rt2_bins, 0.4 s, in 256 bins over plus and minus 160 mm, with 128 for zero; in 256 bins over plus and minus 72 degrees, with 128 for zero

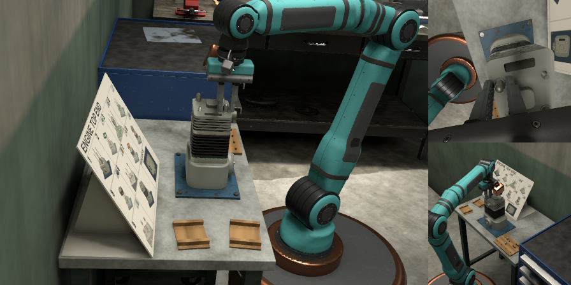R 410 136 228, 0 0 -100, 100 -6 0, 20. Camera 665 1305 728, -17 -88 -45, -98 15 9

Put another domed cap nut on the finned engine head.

0 125 112 157 129 118 141 210
